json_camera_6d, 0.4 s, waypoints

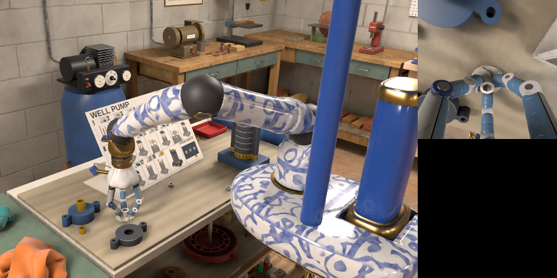R -250 208 1248, -4 91 40, 69 -26 67, 20, tips 0 -17 146, 15 8 146, -18 10 146. Base. Camera 737, 4 -92 -40
{"arm": {"position": [-0.250, 0.208, 1.248], "rotation": [-0.719, -0.306, 0.624, 0.694, -0.264, 0.671], "gripper": 0.020, "thumb": [0.000, -0.017, 0.146], "index": [0.015, 0.008, 0.146], "middle": [-0.018, 0.010, 0.146]}, "base": [0.000, 0.000, 0.000]}

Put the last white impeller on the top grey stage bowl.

{"arm": {"position": [-0.226, 0.151, 1.246], "rotation": [-0.719, -0.307, 0.623, 0.693, -0.263, 0.671], "gripper": 0.005, "thumb": [0.000, -0.014, 0.145], "index": [0.010, 0.006, 0.145], "middle": [-0.014, 0.008, 0.145]}, "base": [0.000, 0.000, 0.000]}
